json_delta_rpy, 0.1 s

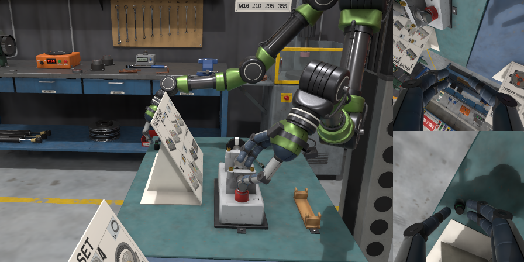R 717 -183 45, 0 0 -100, -80 -60 1, 28, tips 0 -23 146, 12 23 147, -12 23 147. L 409 573 257, 62 -33 -72, -1 91 -42, 36, tips 0 27 145, 12 -26 146, -12 -26 146. Base. Camera 491 1310 585, 4 -95 -32, -100 -4 1

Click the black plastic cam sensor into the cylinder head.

{"right": {"position": {"x": -0.2, "y": 0.9, "z": -0.7}, "grip": 0.15, "thumb": {"thumb_x": 0.0, "thumb_y": 1.3, "thumb_z": 0.0}, "index": {"index_x": 0.0, "index_y": -1.0, "index_z": 0.0}, "middle": {"middle_x": 0.0, "middle_y": -1.0, "middle_z": 0.0}}}
